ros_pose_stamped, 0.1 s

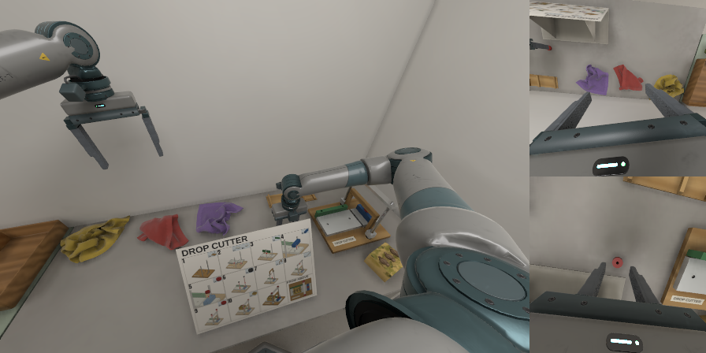R 477 -328 896, 0 0 -100, -20 -98 0, 56. L 682 99 1285, 0 0 -100, 0 100 0, 128. Base. Camera 132 -41 1571, 68 -35 -64, -46 -89 0
right_pose: {position: {x: 0.4771, y: -0.3278, z: 0.8957}, orientation: {x: 0.995, y: -0.103, z: 0.001, w: 0.001}}
right_gripper: {position: 0.0557}
left_pose: {position: {x: 0.6820, y: 0.0992, z: 1.2852}, orientation: {x: 0.000, y: -1.000, z: -0.001, w: 0.001}}
left_gripper: {position: 0.1280}
base: {forward: 0.0000, left: 0.0000, turn_left: 0.000}

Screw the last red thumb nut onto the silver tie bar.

right_pose: {position: {x: 0.4777, y: -0.3273, z: 0.8565}, orientation: {x: 0.995, y: -0.103, z: 0.000, w: 0.002}}
left_pose: {position: {x: 0.6821, y: 0.0990, z: 1.2850}, orientation: {x: 0.000, y: -1.000, z: -0.001, w: 0.001}}
base: {forward: 0.0000, left: 0.0001, turn_left: 0.000}
